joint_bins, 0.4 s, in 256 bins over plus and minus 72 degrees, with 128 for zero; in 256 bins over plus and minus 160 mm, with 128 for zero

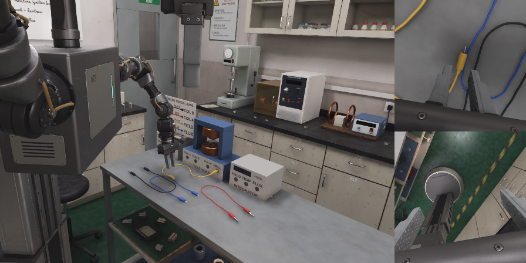R joints -11 147 45 110 -83 58 144, 377 -327 657, 0 0 -100, 0 -100 0, 110. L joints 25 89 -80 103 -26 -7 59, 262 567 72, 14 -11 -98, -61 -79 0, 24. Torso joints 911. Base. Camera 387 -745 709, 0 95 -32, 100 1 4

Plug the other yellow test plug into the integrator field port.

128 128 128 128 128 128 128 255 127 127 127 127 129 128 123 57 128 128 128 128
